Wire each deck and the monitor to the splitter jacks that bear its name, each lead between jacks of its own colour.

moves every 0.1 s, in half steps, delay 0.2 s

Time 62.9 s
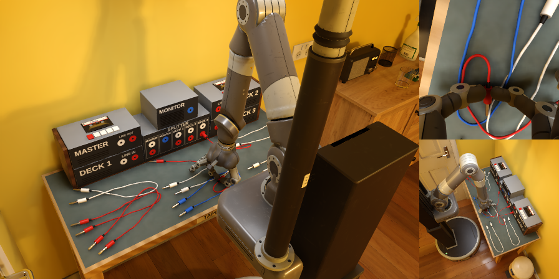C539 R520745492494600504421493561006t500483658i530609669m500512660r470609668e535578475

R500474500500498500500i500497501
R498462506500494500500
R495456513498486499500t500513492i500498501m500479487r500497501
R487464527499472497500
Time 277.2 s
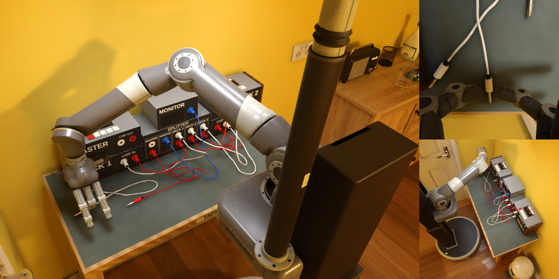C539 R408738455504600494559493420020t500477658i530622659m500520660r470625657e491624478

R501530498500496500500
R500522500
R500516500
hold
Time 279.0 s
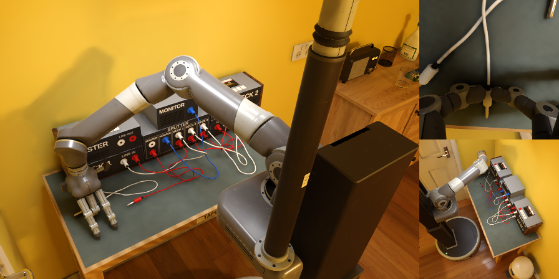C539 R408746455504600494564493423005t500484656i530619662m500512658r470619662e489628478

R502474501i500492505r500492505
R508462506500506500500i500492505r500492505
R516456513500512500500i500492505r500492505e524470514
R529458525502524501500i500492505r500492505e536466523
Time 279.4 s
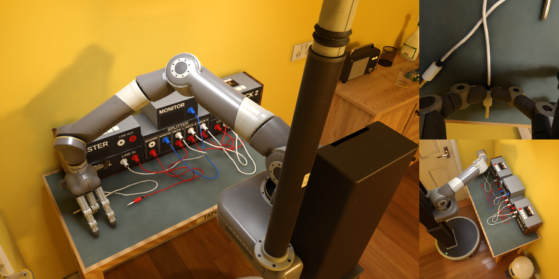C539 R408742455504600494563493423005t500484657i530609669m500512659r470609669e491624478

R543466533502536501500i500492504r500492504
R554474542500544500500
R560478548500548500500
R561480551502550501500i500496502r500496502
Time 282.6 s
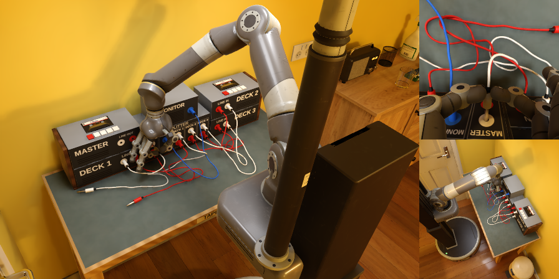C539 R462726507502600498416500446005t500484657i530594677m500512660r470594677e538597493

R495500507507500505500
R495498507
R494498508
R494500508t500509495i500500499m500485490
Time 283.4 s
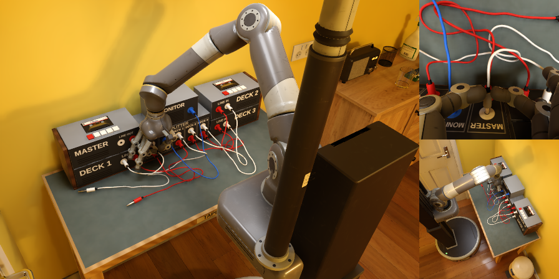C539 R461726509498600504416500446005t500484657i530594676m500512660r470594676e538595492

Rt500513493m500479486
R499498502504498502500t500504498m500492496
R499496502505496504500t500499500m500501500
R499498502507494505500t500497500m500502500
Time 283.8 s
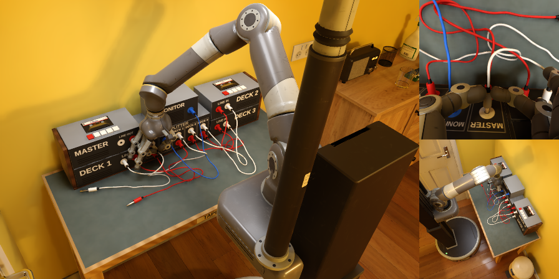C539 R461726510497600505416500445005t500484657i530594676m500512660r470594676e538595492

R501500503508494506500t500496500m500504500
R500500500510492508500t500495500m500504500
R501500498510490508500t500495500i500514493m500507500r500515492
R505500493507494505500t500498500i500520489m500505500r500517491
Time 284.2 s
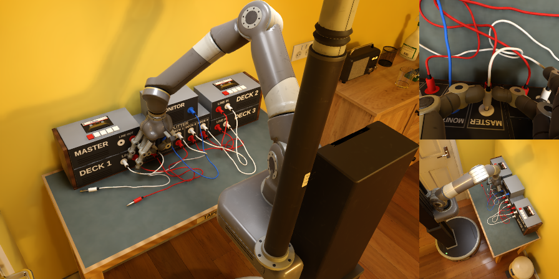C539 R460726510492599511419500441012t500480658i530594676m500515660r470594676e539592490

R508500490504498502500m500503500r500517490
R507500488i500515489r500516489
R507500488i500512491r500514490
R505500493i500510493r500511491
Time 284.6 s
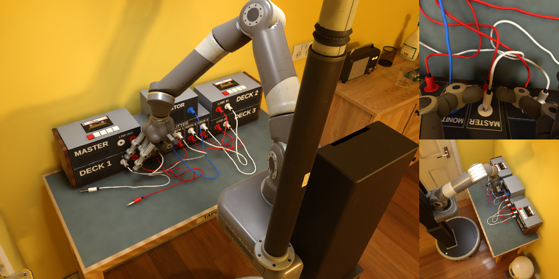C539 R462726508489598514421500439019t500478658i530614665m500520660r470613666e539589488

Rr500506495
Ri500502498
hold
Rt500504500i500502498m500496500
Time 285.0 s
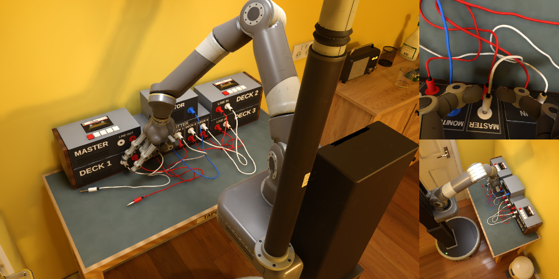C539 R462726507489598514421500439019t500478658i530624658m500520660r470624658e539589487

Rt500505500m500495500
R499500502m500495500
R497500503t500504500m500495500
R497500503t500503500m500495500
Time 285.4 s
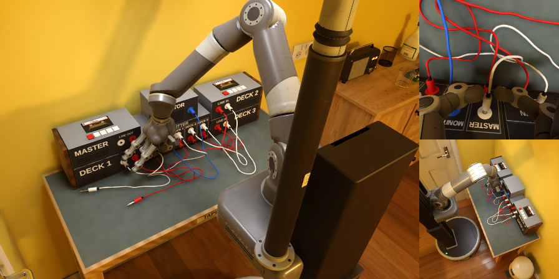C539 R462726508489598514421500439011t500482658i530622660m500516660r470625657e539589487

Rt500503500m500495500
R499500502t500504500m500495500
R498500504t500504500m500495500
R498500506t500504500m500495500
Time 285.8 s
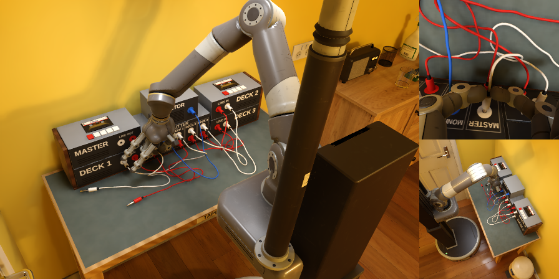C539 R462726508489598514421500439002t500485658i530622660m500510660r470625657e539589488

R494498508t500500499m500498499
R490498513t500503498i500501499m500494497r500497502
R488498519t500505496i500497503m500491494r500493506
R487498521t500507496i500493506m500490494r500493506
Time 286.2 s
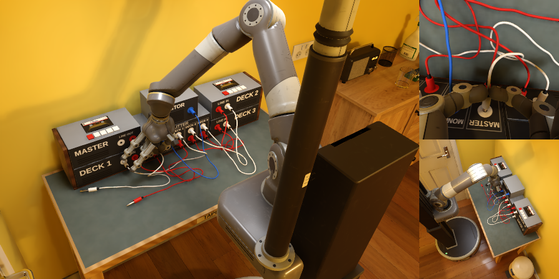C539 R461726509490599514421500439000t500486658i530622660m500509661r470624658e539590488

R486498523i500491507r500492506
R485496522i500491506r500492506
R488496519t500506497i500493505r500492506e503512510
Ri500494504r500492505e503508508
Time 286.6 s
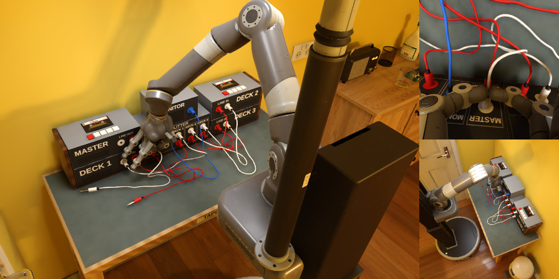C539 R460726511490599513421500439000t500486658i530613667m500508660r470615665e538591489

R489496515i500492505r500492505
R494498510i500494503r500492505
R495498507i500496502r500492505
R498498504i500496502r500492504
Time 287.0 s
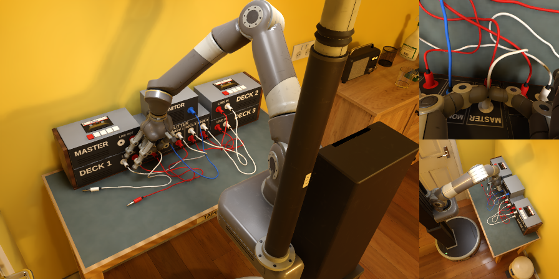C539 R460726511490599514421500439000t500486658i530604672m500508660r470605671e539592490

R499498502i500495503r500495502
hold
Rr500496501
hold
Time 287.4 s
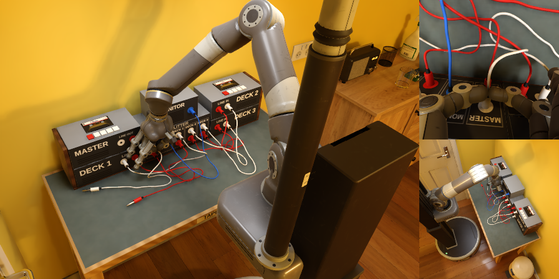C539 R460726511489598514421500439000t500486658i530599675m500508660r470598675e539591489

Ri500500499r500498501
R499500502t500503498i500507496m500496497r500507497
R500500500t500496499i500515491m500505499r500516491
R503500499t500491501i500519488m500511500r500522487
R503498497t500491501i500516489m500513501r500517489
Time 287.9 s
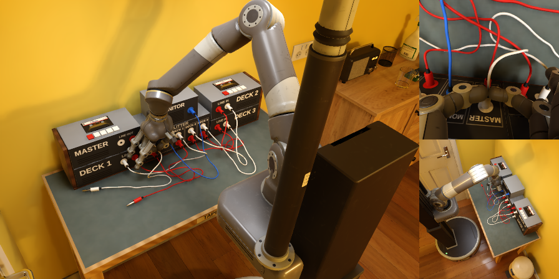C539 R460726511489598514421500439000t500486658i530601673m500509660r470598675e539591489

R505488493t500493500i500513490m500509501r500513490
R505478489500498500500t500497499i500509492r500510492
R505468483498492499500
R502464475496482498500
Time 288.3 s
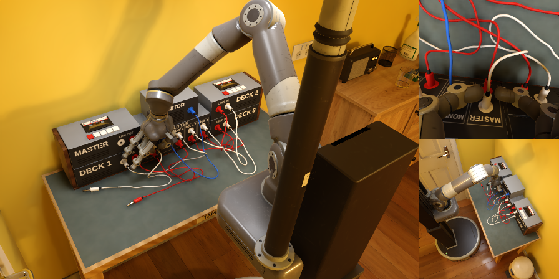C539 R460724510489598514421500439019t500478658i530621660m500520660r470619662e540589488

R497474466496468498500
R490490455494452498500
R485502446493442495500
R482506443493436495500e500526522
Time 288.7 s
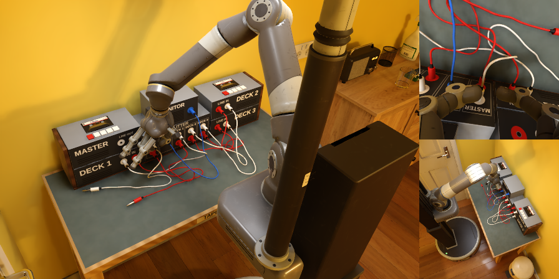C539 R460718503488599510434499424020t500478657i530624657m500521660r470625657e544587487

R481508440493434495500e495530522
R483512441494434493500e484530519
R481520440497434492500e472532516
R481526440497434492500
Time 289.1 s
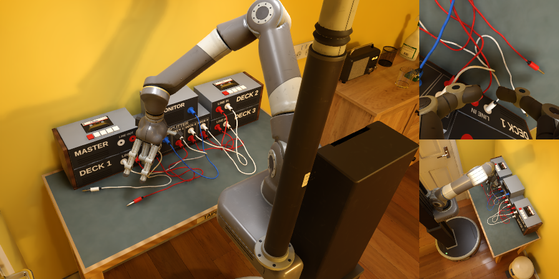C539 R457719490489599499478497402020t500478657i530625657m500521660r470625657e542592491

R483530441497434492500
R484530444499438493500
R484528448499444493500
R486524455500452494500
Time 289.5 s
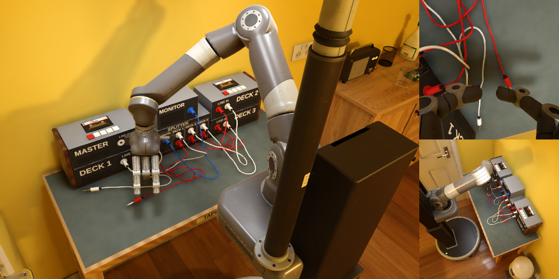C539 R453725477497600494529495404020t500478657i530625657m500521660r470625657e533599493

R490518466502464496500
R495512476501476498500
R498506488501488498500
hold
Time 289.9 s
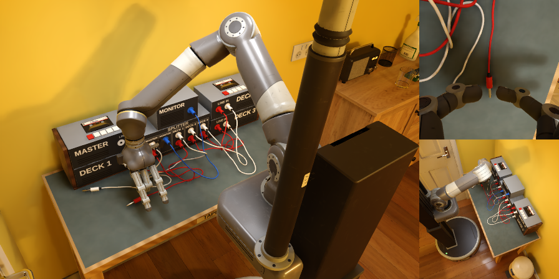C539 R450730468503600494558493419020t500478657i530625657m500521660r470625657e524603492

hold
hold
R500514500
R498532499500498500500
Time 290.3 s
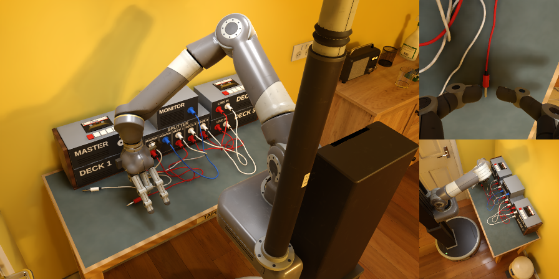C539 R450731467504600495561493421020t500478657i530625657m500521660r470625657e524603491

R498544499e486534514
R498548499e486538514
R498544499e485532509
R498534499e489524506
